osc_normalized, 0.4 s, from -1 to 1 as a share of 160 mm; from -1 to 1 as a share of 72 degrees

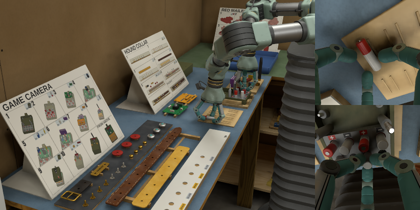R 373 -18 66, 1 3 -100, -64 -77 -2, 9, tips 0 -12 147, 11 6 147, -12 7 146. L 452 258 9, 9 0 -100, -2 -100 0, 34, tips 0 25 132, 22 -13 133, -22 -13 132. Base. Camera 70 1642 663, 37 -85 -38, -92 -40 0

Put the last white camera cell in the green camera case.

[0.000, 0.000, 0.000, 0.000, 0.000, 0.000, 0.86, 0.000, -0.081, 0.034, 0.075, 0.058, 0.039, -0.073, 0.053, 0.039, 0.000, 0.004, -0.014, 0.000, 0.000, 0.000, 0.66, 0.000, -0.031, 0.000, -0.029, 0.015, 0.000, 0.022, 0.016, 0.000, 0.000, 0.000, 0.000]
